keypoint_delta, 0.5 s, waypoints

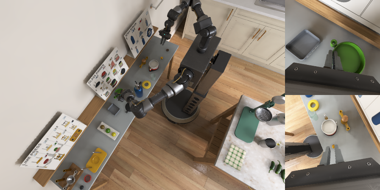R 120 1206 1077, -29 90 -31, -73 0 68, 15. L -346 1375 552, -60 79 14, 22 0 98, 4. Base. Camera 2250, -6 92 38, 100 7 0

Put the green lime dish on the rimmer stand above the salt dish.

R500500500501499499501499499 L554384505496500484501500493 B500500500
